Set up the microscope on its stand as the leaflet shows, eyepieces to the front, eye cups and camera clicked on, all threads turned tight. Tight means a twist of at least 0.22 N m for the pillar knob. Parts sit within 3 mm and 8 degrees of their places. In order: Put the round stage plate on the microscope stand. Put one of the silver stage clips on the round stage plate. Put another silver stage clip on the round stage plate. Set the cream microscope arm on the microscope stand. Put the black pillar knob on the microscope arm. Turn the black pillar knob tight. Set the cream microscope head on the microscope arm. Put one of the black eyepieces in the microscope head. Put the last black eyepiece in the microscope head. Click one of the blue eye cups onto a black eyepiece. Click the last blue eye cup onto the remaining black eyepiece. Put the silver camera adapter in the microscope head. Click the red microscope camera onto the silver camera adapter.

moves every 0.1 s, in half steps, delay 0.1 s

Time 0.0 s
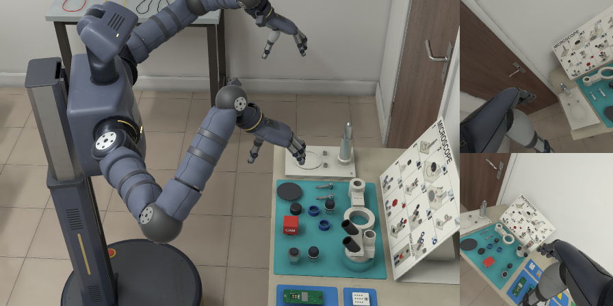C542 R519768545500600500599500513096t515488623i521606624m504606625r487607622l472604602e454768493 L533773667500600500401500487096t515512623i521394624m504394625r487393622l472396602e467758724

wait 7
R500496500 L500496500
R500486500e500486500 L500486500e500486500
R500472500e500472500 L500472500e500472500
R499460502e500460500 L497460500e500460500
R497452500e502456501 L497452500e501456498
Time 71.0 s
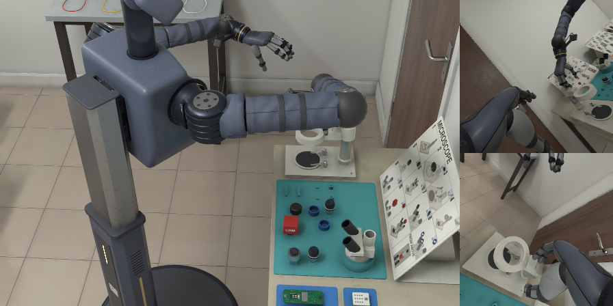C542 R564825639514598486518511598050t515514624i524579626m506580626r490540566l479539559e562740550 L530809709557576469437565543096t515512623i521394624m504394625r487393622l472396602e416787708

R455522408508522506500
R454530407508522506500
R454536410508522506500
R454542413508524506500
R457546415508524506500
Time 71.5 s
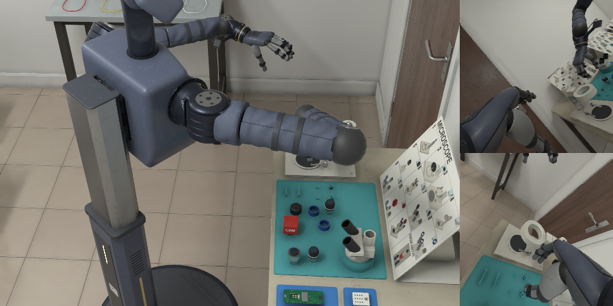C542 R551833615506599492537505593050t515514624i524579626m506580626r490540566l479539559e557749526 L530809709557576469437565543096t515512623i521394624m504394625r487393622l472396602e416786708

R459552419508522506500
R461560423506520505500
R467562435506518505500e479522465
R476562450506514505500
R484558469505510504500
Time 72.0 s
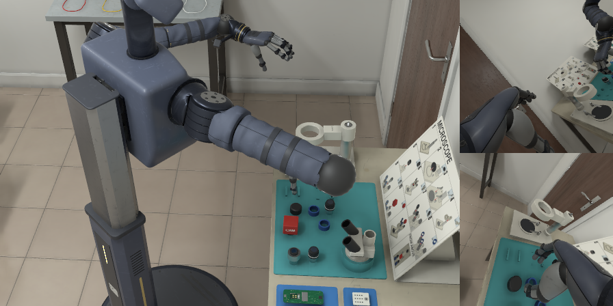C542 R541848597501600499553501585050t515514624i524579626m506579626r490540566l479539559e550756513 L530809709557576469437565543096t515512623i521394624m504394625r487393622l472396602e416787708

R491552483502508501500
R495534493
R500514497500502500500
R502502501
R500500500
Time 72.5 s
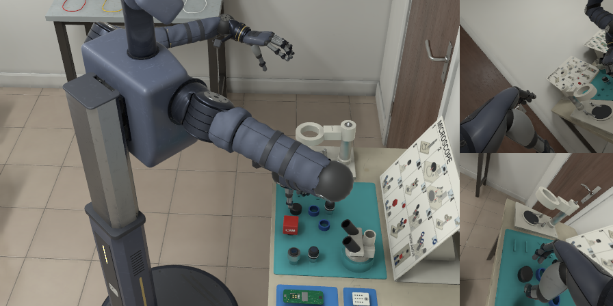C542 R540856595500600499556500583050t515514624i524579626m506579626r490540566l479539559e550760514 L530809709557576469437565543096t515512623i521394624m504394625r487393622l472396602e416787708

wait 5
R502500501
hold
R502500501
hold
hold
R500502500t500501500m500499500
R500516500
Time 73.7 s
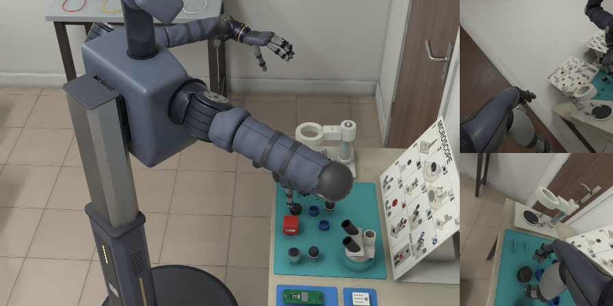C542 R540856595500600499556501583050t515514624i524579626m506579626r490540566l479539559e550760514 L530809709557576469437565543096t515512623i521394624m504394625r487393622l472396602e416787708

R499532502503500500500
R499540502
R500538500
R500532500e505516519
R500524500
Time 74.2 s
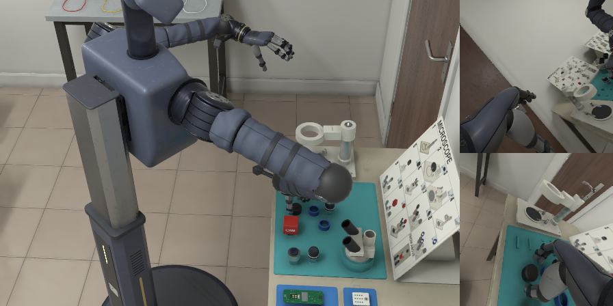C542 R540864595500600501556500583049t515515625i524579626m506579626r490540566l479539559e550764517 L530809709557576469437565543096t515512623i521394624m504394625r487393622l472396602e416787708

R500512500
hold
hold
Rt500504500i500495500m500495500
Rt500505500m500494500
Rt500505500i500494500m500494500
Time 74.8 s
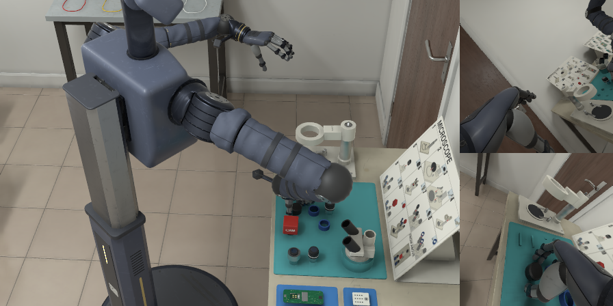C542 R540867595500600501556499583047t515515625i524578626m506577626r490540566l479539559e551766519 L530809709557576469437565543096t515512623i521394624m504394625r487393622l472396602e416787708

Rt500504500i500494500m500494500
Rt500504500i500494500m500494500
Rt500504500i500494500m500494500
Rt500505500i500493500m500494500
Rt500501499i500498499m500498499
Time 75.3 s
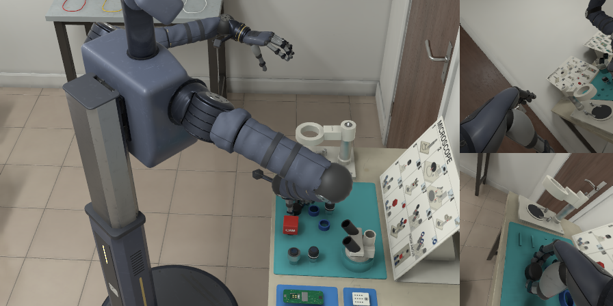C542 R540867595500600501556499583032t515521625i524568626m506568626r490540566l479539559e551766519 L530809709557576469437565543096t515512623i521394624m504394625r487393622l472396602e416787708

Rt500509498i499496499m500496498r500500499
Rt501517496i499493498m500493497r500500497l501500498
Rt501522494i498490497m500491496
Rt501521495r500500497l501500497
Ri498489497m500489496r500500497
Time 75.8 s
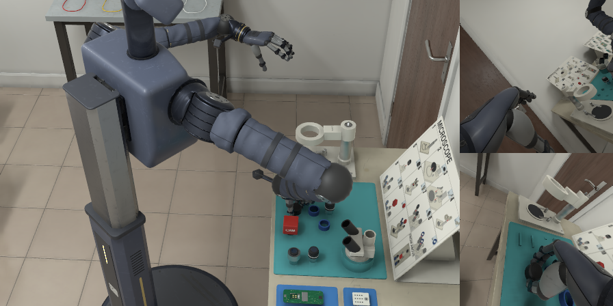C542 R540867595500600501556499583028t515523624i524566625m506566625r490540563l479539557e551766519 L530809709557576469437565543096t515512623i521394624m504394625r487393622l472396602e416787708

Rr500500497l501500498
Rm500490497r500500497l500500498
R502496501
R503476505500496500500r500501497l500500498
R510454513500490500500
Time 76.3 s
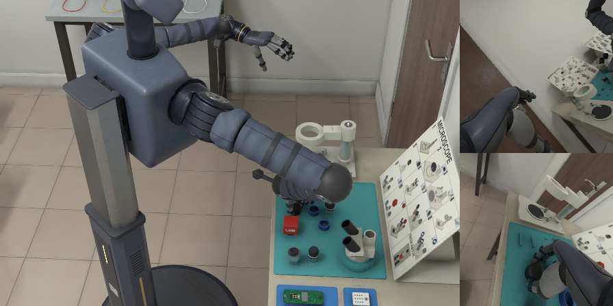C542 R540866596500600501556500583028t515523624i524566625m506566626r490540559l479539554e551765518 L530809709557576469437565543096t515512623i521394624m504394625r487393622l472396602e416787708

R523436529500482500500l500501498
R538428545500474500500
R545428559500468500500r499501499
R548432561500464500500
R548436561499462502500t502521495r500501499l500501499e521450535
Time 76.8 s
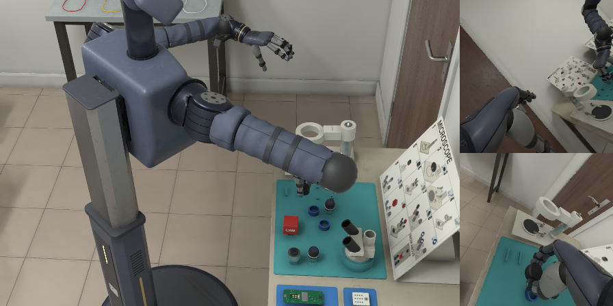C542 R549849606500600501537499593028t515523624i524566625m506566626r490541557l479540552e555752520 L530809709557576469437565543096t515512623i521394624m504394625r487393622l472396602e416787708

R548440559500464500500e519456538
R539450551500470500500e519454543
R529462541500474500500r499502499l500501499e518442555 Le502500501
R527468534500478500500e516434561
R528470532500480500500e510446551
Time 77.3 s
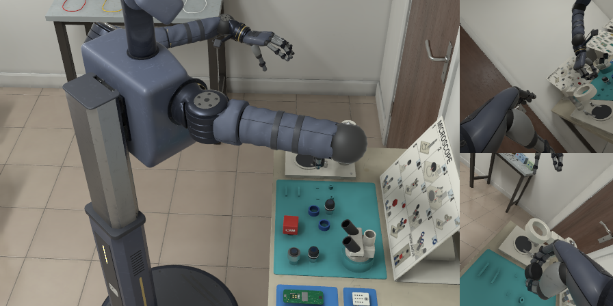C542 R559837618500600500511500599028t516523624i524566626m506566626r490542556l478541551e559742530 L530809709557576469437564543096t515512623i521394624m504394625r487393622l472396602e416787708

R528472532500482500500e505476535
R526474531500482500500e503510510
R525474530500480500500e503536500
R531468538500476500500e503542505 Le500494500
R543458552500470500500
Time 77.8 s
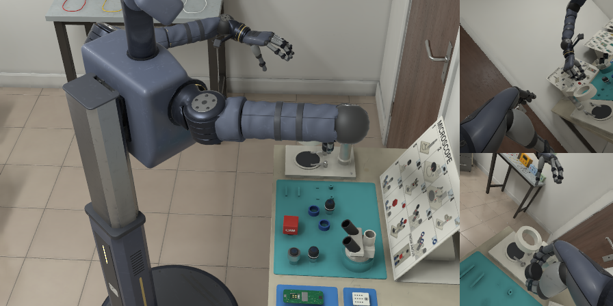C542 R567829628500600500491500600028t516523624i524566626m506566626r490543555l478542550e561740538 L530809709557576469437565543096t515512623i521394624m504394625r487393622l472396602e416786708

R550452565500466500500
R554452571500466500500
R550464565500470500500
R545476559501476498500
R533494542501484498500
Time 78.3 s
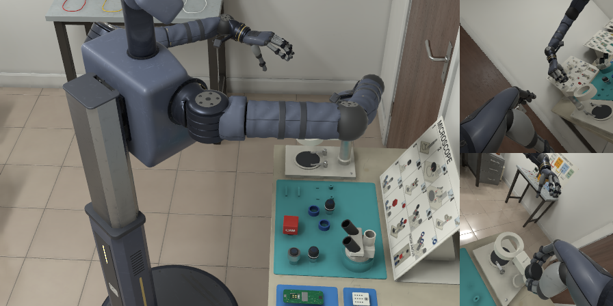C542 R579818643499600500465500594028t516523624i524566626m506566626r490543555l478542550e562746552 L530809709557576469437565542096t515512623i521394624m504394625r487393622l472396602e416786708

R520516523500490500500e496512547
R508522509e497508526
R503512502501498498500e499508507
hold
hold
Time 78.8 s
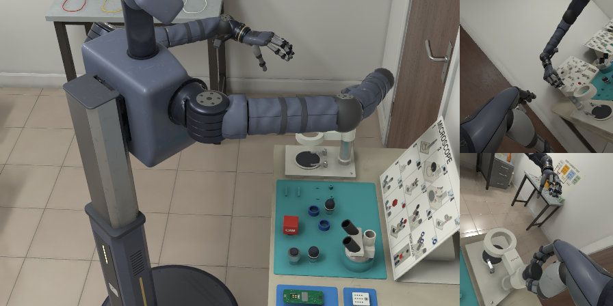C542 R585820649500600501457499590028t516523624i524566626m506566626r490543555l478542550e562750562 L530809709557576469437565543096t515512623i521394624m504394625r487393622l472396602e416787709

hold
hold
Rt500521494i499490497
hold
hold
hold
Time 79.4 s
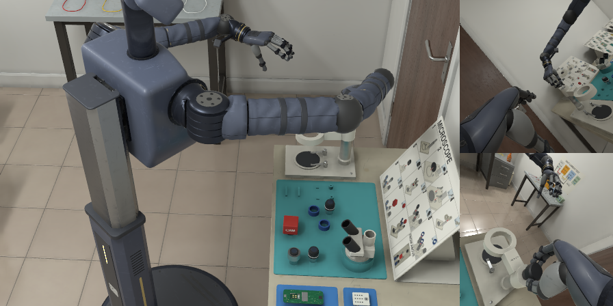C542 R585820649500600501457499590028t515523624i525566625m506566626r490543555l478542550e562750562 L530809709557576469437565543096t515512623i521394624m504394625r487393622l472396602e416786709

R498502499
R498506499
R498508499
R500508497
R498508499
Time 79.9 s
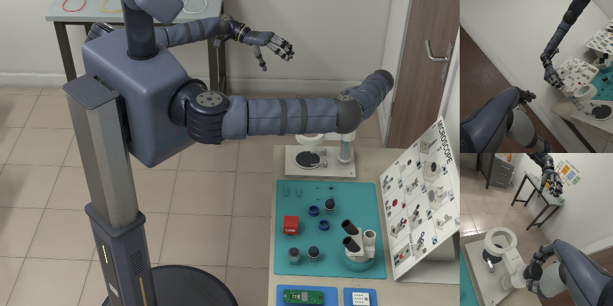C542 R584821649500600501457499590027t515524624i525566625m506566626r490543555l478542550e562750562 L530809709557576469437565543096t515512623i521394624m504394625r487393622l472396602e416786709

R500508500t502520495m499489496
R500508500
R500508500
R500506500
R500506500
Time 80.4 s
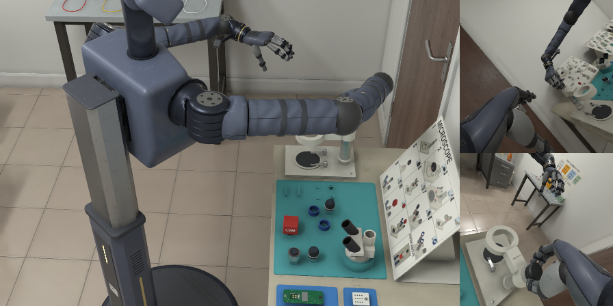C542 R584823649500600501457499590027t515523624i525566625m505566626r490543555l478542550e562752562 L530809709557576469437565543096t515512623i521394624m504394625r487393622l472396602e416786709

R500506500
R500506500
hold
hold
R502500501
hold
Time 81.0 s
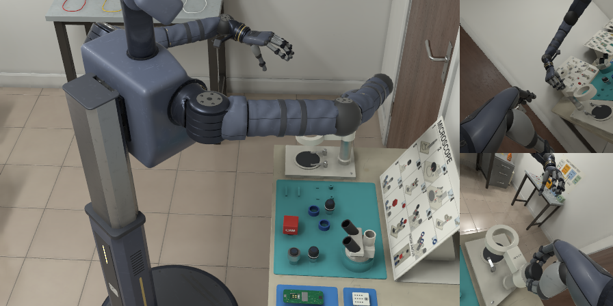C542 R584824649500600501457499590027t516523624i525566625m505566626r490543555l478542550e562752563 L530809709557576469437565543096t515512623i521394624m504394625r487393622l472396602e416786709

hold
hold
R500500500
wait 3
R500502500500504500500t501519495m500491496
R500506500502508501500t500509498i499496499m500496498
R498506499502516501500t500501500i500499500m500499500
R498506499500526500500t500501500
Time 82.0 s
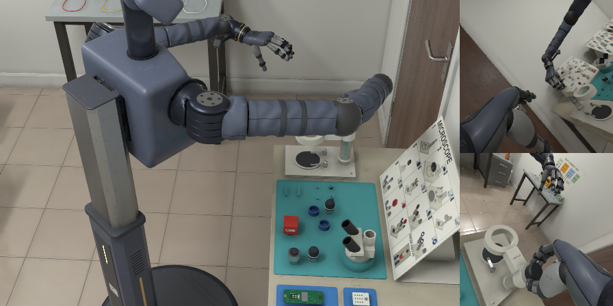C542 R584824649500600502461498592028t515522624i525566625m505566625r490543555l478542550e562752561 L529809709557576469437565543096t515512623i521394624m504394625r487393622l472396602e416786709

R501506498498544499500t501506499i499498499m501498499r501497510l501497509
R501504498499560502500t502512498i498495499m501495498r501497508l501497507e504456475
R500504497499566502500t502518496i498493498m500493497r500499503l501499503
R498504499500556500500t502521495i498490498m500490497r500500497l501501498
R498504499500542500500t502521495i498489497m500490496
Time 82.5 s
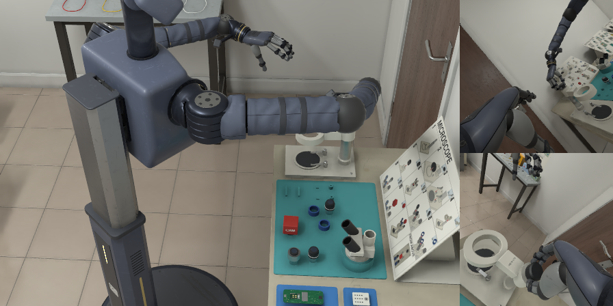C542 R585825649500600501506499600028t515523624i524567625m506567625r490541562l479539556e562740557 L529809709557576469437565543096t515512623i521394624m504394625r487393622l472396602e416786709

R500502500502532501500t503520495r500500497l500501498
R499504502500528500500t503518496i499490498l500500498e488438544
R498502499499528502500t503517496i499492498m499492497r500501497l500500498e485438552
R498502499499528502500t503516497l500501498e486454537
R498504499499528502500t503514497i498493498m500493498e492480519
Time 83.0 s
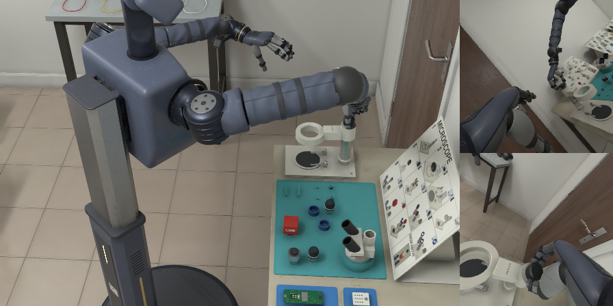C542 R585825649500600502532498595028t514523624i525566626m506567625r490541558l479540553e560728565 L530809709557576469437565543096t515512623i521394624m504394625r487393622l472396602e416787709

R498504499499528502500t503513497r499501499l500501499
R496504499497544500500i499494498m500494498l500501499e512542472
R498504499497570500500t504512498r499501499e516566467
R500502500500590500500i499493498m500492497r500501499e510568490
R498502499500602500500t504514497i498491498m500491497
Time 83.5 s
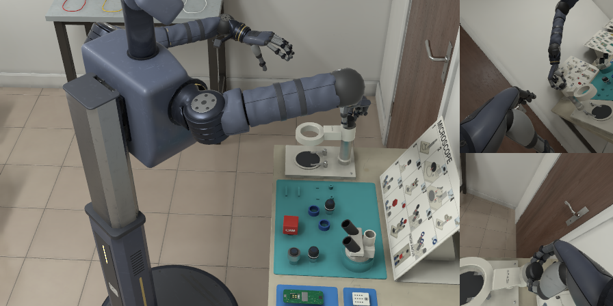C542 R585825649499600501571500570028t515524624i525567625m506568625r490542556l478542551e562735563 L530809709557576469437564543096t515512623i521394624m504394625r487393622l472396602e416786709

R497502500500610500500t502516496i498490498m500490497
R499502502499614502500
R497502500499616502500m500491497e476524591
R497502500498616503500t502516497i499491498m500492498
R496502502498614503500t502514497i499492498m500493498
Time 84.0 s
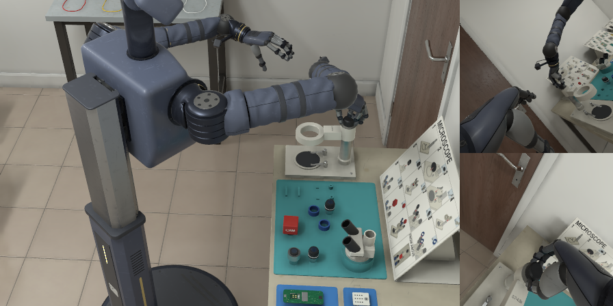C542 R585825649500600503597500477028t516523624i524567626m506566625r490543556l478542551e558743582 L530809709557576469437564543096t515512623i521394624m504394625r487393622l472396602e416787709

R496502502498614503500i499493498m500494498e456534590
R494502501498604503500t502512497i499494498m500495498
R494502501499564502500t502510498i499495499
R494502501500524503500t502508499i499495499m500496499
Rt502510498i498493498m500494498
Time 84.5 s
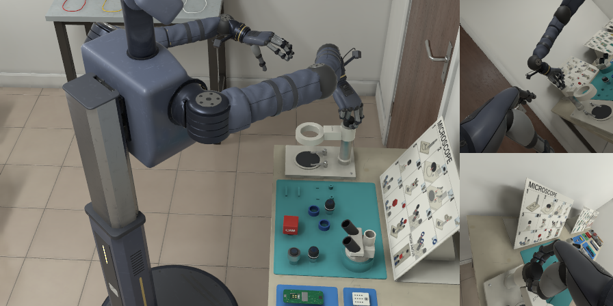C542 R585825649501600501552501414029t515523624i525567626m506567625r490543556l478542551e550750597 L530809709557576469437565543096t515512623i521394624m504394625r487393622l472396602e416786709

Rt502512498m500493498
R496502502t501508499i499495499m500495499
R496502502499496502500t500502500i500499500m500499500
R496502502499490502500t499499500i501501500m500501500
R499502502500482500500t499497500i500502500m500503500e506488492
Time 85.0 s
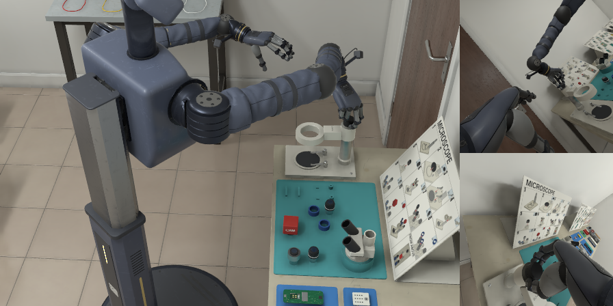C542 R585825649500600501552501415029t516523625i525568626m506567626r490543556l478542551e550750597 L530809709557576469437565543096t515512623i521394624m504394625r487393622l472396602e416786709

R499502502500468500500t499496500i500503500m500504500
R500500500500438500500t500495500i500505500m500505500
R500500500500412500500t500498500i499505500m500505500r500497503l500500503e535466436
R500498497500400500500i499503500r500498506l501498505
R500498497501398498500m501501500r500499505l501497506e531466422
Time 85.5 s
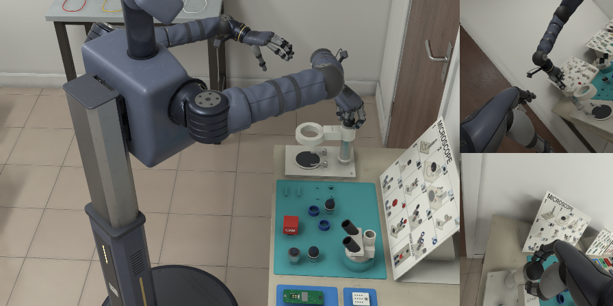C542 R585825649500600501584500445040t516518625i525574626m506574626r490542556l478542552e555744589 L530809709557576469437565542096t515512623i521394624m504394625r487393622l472396602e416786709

R498500499501396498500r500500503l500499503
R500500500500396500500r500500502l500500502e522478418
R500500500500398500500r500500502l500500502
R500498500503400500500i500499500r500500502l501499503e515506417
R501498498503406500500r500500502l500500501
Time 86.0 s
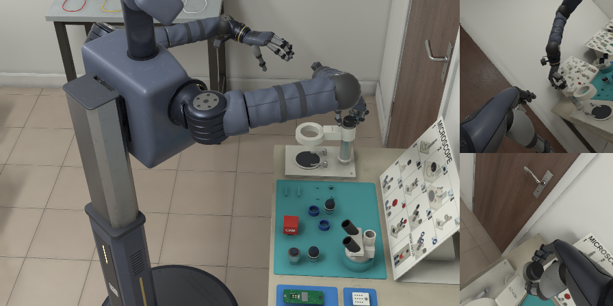C542 R584825649500600500589500545041t516519625i524575626m507575626r490540563l478540558e562739564 L530809709557576469437565543096t515512623i521394624m504394625r487393622l472396602e416787709

R502500497501414498500r500500502l500500501
R503500500501428498500r500500502
R503498502503444500500e498478499
R503498502502454501500
R504498501501458498500e502516488
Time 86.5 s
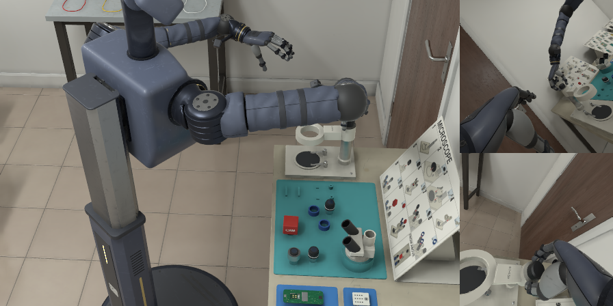C542 R584825649500600501545499589041t516519625i524574626m507575626r490540566l478539560e562736558 L530809709557576469437565543096t515512623i521394624m504394625r487393622l472396602e416786709

R503500500501458498500e506556474
R501502498500452500500e502578471
R501500498500446500500e498580480
R501500498501442498500e495574496
R500498500501436498500e492570517
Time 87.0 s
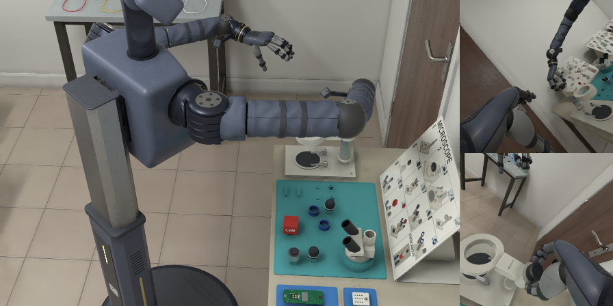C542 R584825649499600501500499600041t516519625i524574626m507575626r490540566l478539560e562753554 L530809709557576469437564543096t515512623i521394624m504394625r487393622l472396602e416786708

R499500502500422497500
R498502499501418498500
R499500502501446498500
R499500502500480500500
hold
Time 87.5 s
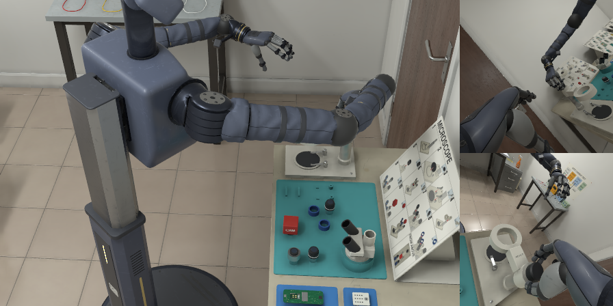C542 R584825649500600502447498585041t516519625i524574626m507575626r490540566l478539560e560761564 L530809709557576469436564543096t515512623i521394624m504394625r487393622l472396602e416786709

hold
hold
Rt499502500i500498500m500498500
R503496500498504499500t499506500i500494500m500494500
R503492500496508499500i500493500
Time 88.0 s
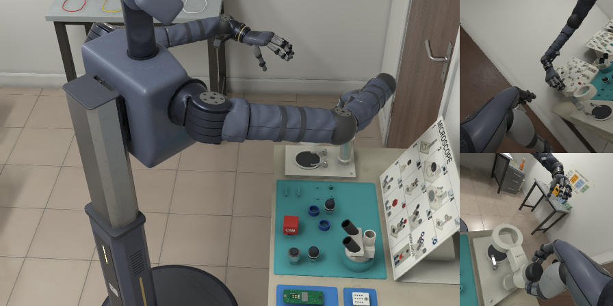C542 R584825649500600502446498584038t515520625i524573626m507574626r490540566l478539560e560761564 L530809709557576469437565543096t515512623i521394624m504394625r487393622l472396602e416786708

R501494498496516499500t500506500m500494500
R500498500498528499500t501509497i499496498m500497498r500500499l501500499
R500498500501550498500t502520494i498491497m499493496r500500497l501500497
R500498500501572498500t503520494i498490497m499493496e511458447
R499496502501574498500t503522493i499489497m499492497r500500497l501500497e512428469
